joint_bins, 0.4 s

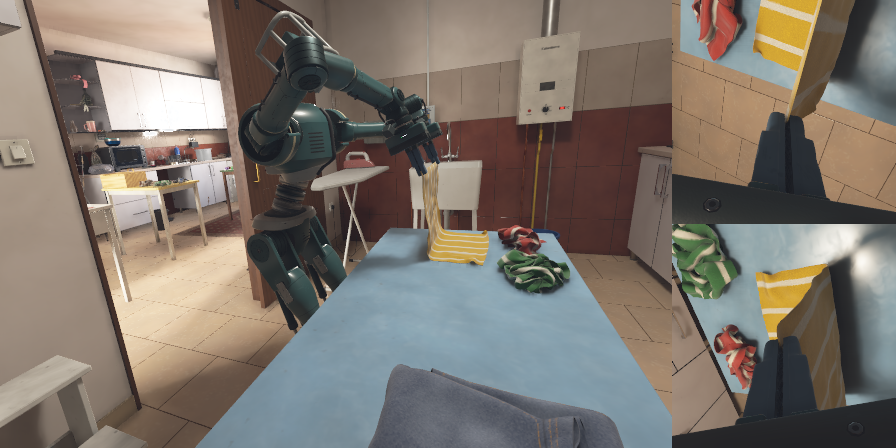R joints 121 33 -114 114 -91 69 -11, 473 -110 1060, 39 1 -92, -92 0 -39, 2. L joints 87 42 -74 115 72 -96 -20, 476 149 1061, 39 0 -92, -92 0 -39, 2. Torso joints 414. Base. Camera 638 -1060 1172, -41 88 -25, 91 40 -8

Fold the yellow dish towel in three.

118 130 118 157 119 122 154 1 109 138 121 158 127 130 150 0 129 128 128 128
